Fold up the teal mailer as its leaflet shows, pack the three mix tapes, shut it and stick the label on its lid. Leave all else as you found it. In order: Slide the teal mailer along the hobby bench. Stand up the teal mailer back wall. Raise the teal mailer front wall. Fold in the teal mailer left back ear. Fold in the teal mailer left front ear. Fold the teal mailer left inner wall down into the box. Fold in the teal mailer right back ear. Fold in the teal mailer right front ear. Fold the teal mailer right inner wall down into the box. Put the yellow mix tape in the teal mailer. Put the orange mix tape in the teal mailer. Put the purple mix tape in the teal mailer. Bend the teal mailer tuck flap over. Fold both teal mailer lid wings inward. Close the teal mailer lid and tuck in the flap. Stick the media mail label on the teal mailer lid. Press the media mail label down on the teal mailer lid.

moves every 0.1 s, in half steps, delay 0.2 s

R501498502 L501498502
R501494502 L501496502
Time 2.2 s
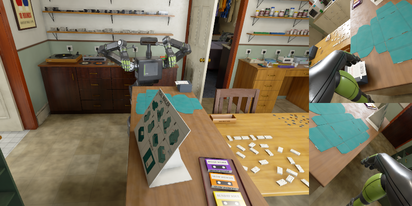C526 R445618661501600500534500406096t515488623i521606624m504606625r487607622l472604602e377595724 L536609674500600499466500594096t515512623i521394624m504394625r487393622l472396602e586588741

R503488501e500490500 L503488501e500490500
R503478501e500478500 L503478501e500480500
R503468501e500470500 L503468501e502468499
R501460502e500462500 L501462502e500462500
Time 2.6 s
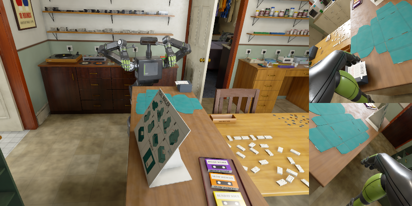C526 R445616661501600500534500406096t515488623i521606624m504606625r487607622l472604602e377594725 L536608674500600499466500594096t515512623i521394624m504394625r487393622l472396602e586587741

R501452502e500458500 L501452502e498456501
R502446503e503454501 L502448503e496454500
R502448503e503454501 L502450503e498456501
R501454502e500458500 L503456501e500458500
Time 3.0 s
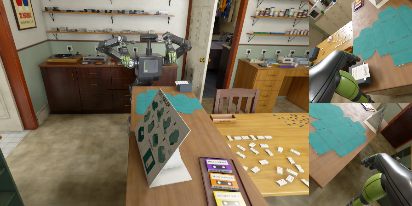C526 R445605661501600500534500406096t515488623i521606624m504606625r487607622l472604602e377584725 L536597674500600499466500594096t515512623i521394624m504394625r487393622l472396602e586576741

R503458501e500458500 L503458501e500458500
R503458501e500458500 L501458502e500458500
R501456502e500458500 L501456502e500458500
R501456502e499460498 L502458503e500460500
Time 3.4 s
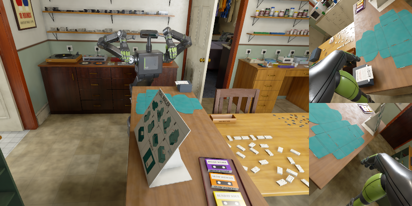C526 R445596661501600501534500406096t515488623i521606624m504606625r487607622l472604602e377574725 L536588674500600500466500594096t515512623i521394624m504394625r487393622l472396602e586567741

R502460503e499462498 L502460503e502460499
R502458503e500460500 L501458502e500460500
R501458502e500460500 L501458502e500460500
R501456502e500460500 L502458503e500460500
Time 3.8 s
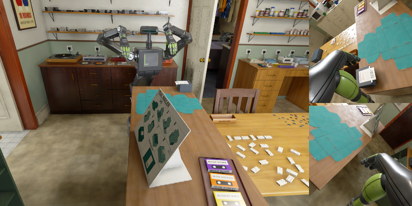C526 R445588661501600501534500406096t515488623i521606624m504606625r487607622l472604602e377568725 L536580674500600499466500594096t515512623i521394624m504394625r487393622l472396602e586561741

R502458503e500460500 L502460503e500460500
R502458503e500460500 L501458502e500460500
R502458503e500460500 L501458502e500460500
R501458502e500460500 L502458503e500460500
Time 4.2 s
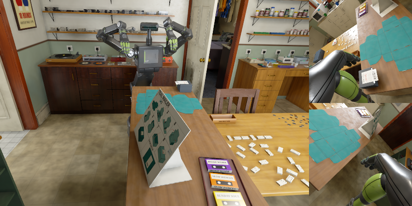C526 R445578661501600501534500406096t515488623i521606624m504606625r487607622l472604602e377557725 L536570674500600500466500594096t515512623i521394624m504394625r487393622l472396602e586550741

R501460502e500462500 L502460503e500460500
R502458503e500462500 L502458503e500460500
R502456503e500460500 L502458503e500460500
R502458503e500460500 L502458503e500460500
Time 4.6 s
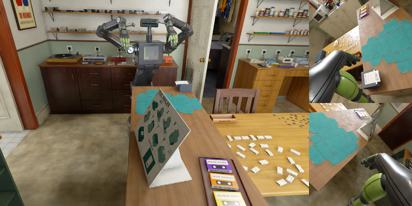C526 R445570661501600501534500406096t515488623i521606624m504606625r487607622l472604602e377548725 L536562674500600500466500594096t515512623i521394624m504394625r487393622l472396602e585541741

R502460503e499462498 L502460503e502462499
R502466503e496464498 L502466503e503462498
R500474504e495470499 L502474503e504468500
R500484504e497484499 L502484503e502480499
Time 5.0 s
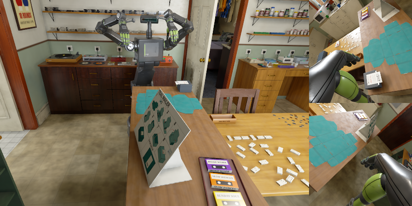C526 R445562661501600501534500406096t515488623i521606624m504606625r487607622l472604602e377540725 L536553674500600499466500594096t515512623i521394624m504394625r487393622l472396602e586532741

hold
R502496503 L500498504
hold
hold
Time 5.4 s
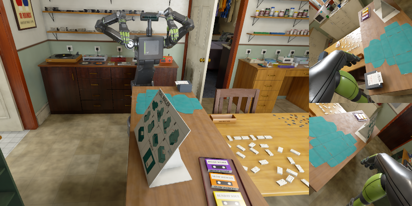C526 R445560661501600501534500406096t515488623i521606624m504606625r487607622l472604602e377538724 L536552674500600500466500594096t515512623i521394624m504394625r487393622l472396602e586530741

hold
hold
B500497502
B500494505
B499490507
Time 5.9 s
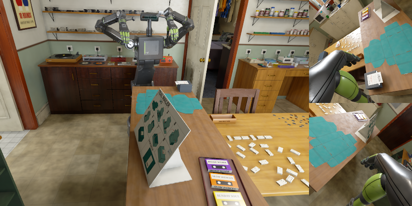C526 R445560661501600501534500406096t515488623i521606624m504606625r487607622l472604602e377537724 L536552674500600499466500594096t515512623i521394624m504394625r487393622l472396602e586530741

B499487510
B499483512
B499480515
B498476517
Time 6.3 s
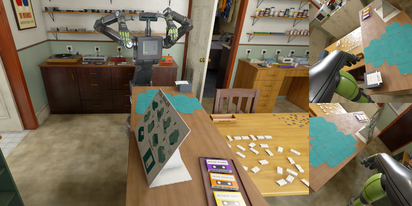C526 R444560659501600500537500407096t515488623i521606624m504606625r487607622l472604602e374538721 L535552674500600499464500593096t515512623i521394624m504394625r487393622l472396602e583530742

B498473520
B498470523
B499467525
B498464527
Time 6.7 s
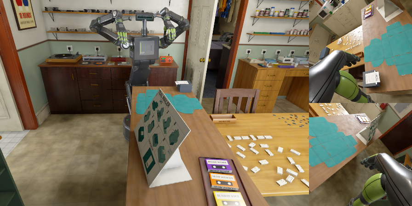C526 R439560652501600501542500409096t515488623i521606624m504606625r487607622l472604602e365538710 L529552673500600499458500591096t515512623i521394624m504394625r487393622l472396602e572530745

B498461529
B498458531
B498456533
B498453535
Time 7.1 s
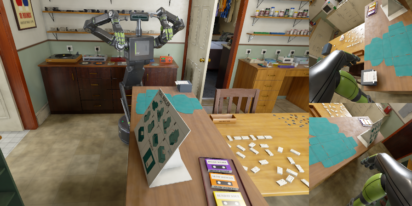C526 R434560643500600501550500413096t515488623i521606624m504606625r487607622l472604602e356537694 L522552672500600499450500587096t515512623i521394624m504394625r487393622l472396602e559530747

B498451537
B498448538
B498446540
B498444541
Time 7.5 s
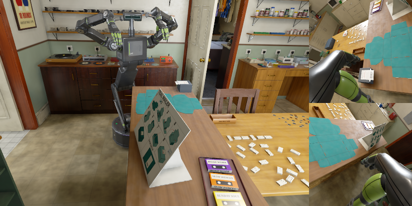C526 R429560632500600501559500420096t515488623i521606624m504606625r487607622l472604602e345537673 L513552670500600499441500581096t515512623i521394624m504394625r487393622l472396602e542530748

B498443543
B497442544
B497440545
B498438545
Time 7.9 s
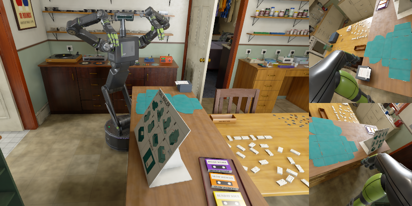C526 R424560617500600501569500428096t515488623i521606624m504606625r487607622l472604602e336537648 L503552666500600499431500573096t515512623i521394624m504394625r487393622l472396602e521530747

B498437546
B498437547
B498437548
B498436548
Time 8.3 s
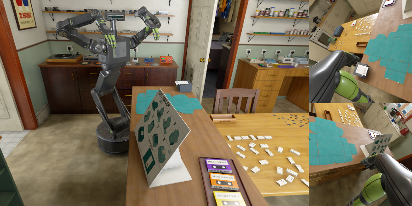C526 R421560601500600501579500438096t515488623i521606624m504606625r487607622l472604602e330537619 L492552660500600499422500562096t515512623i521394624m504394625r487393622l472396602e499530743

B498435548
B498435548
B498436548
B498437548
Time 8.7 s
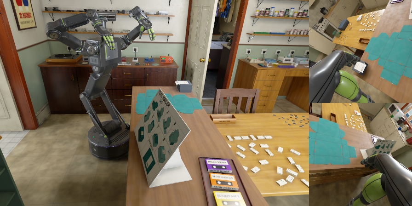C526 R421560584500600501587500450096t515488623i521606624m504606625r487607622l472604602e328537588 L483552653500600499414500550096t515512623i521394624m504394625r487393622l472396602e477530736

B498437547
B498437546
B498438546
B498440545
